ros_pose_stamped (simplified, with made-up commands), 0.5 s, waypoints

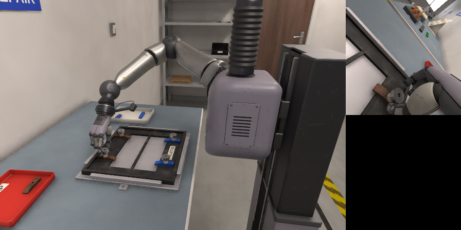R 457 -34 44, 0 0 -100, 9 100 0, 19, tips 13 17 104, 12 62 106, 5 36 62, -8 34 55. Base. Camera 124 589 458, 15 -91 -40, -99 -16 0
pose: {position: {x: 0.4568, y: -0.0340, z: 0.0442}, orientation: {x: 0.046, y: 0.999, z: -0.001, w: 0.001}}
gripper: {position: 0.0194}
thumb: {thumb_x: 0.0130, thumb_y: 0.0170, thumb_z: 0.1045}
index: {index_x: 0.0123, index_y: 0.0619, index_z: 0.1057}
middle: {middle_x: 0.0054, middle_y: 0.0362, middle_z: 0.0624}
ring: {ring_x: -0.0081, ring_y: 0.0337, ring_z: 0.0551}
base: {forward: 0.0000, left: 0.0000, turn_left: 0.000}

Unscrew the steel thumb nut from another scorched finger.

pose: {position: {x: 0.4570, y: -0.0343, z: 0.0444}, orientation: {x: 0.049, y: 0.999, z: 0.002, w: 0.000}}
gripper: {position: 0.0112}
thumb: {thumb_x: 0.0120, thumb_y: 0.0220, thumb_z: 0.1045}
index: {index_x: 0.0123, index_y: 0.0549, index_z: 0.1057}
middle: {middle_x: 0.0053, middle_y: 0.0367, middle_z: 0.0619}
ring: {ring_x: -0.0082, ring_y: 0.0337, ring_z: 0.0552}
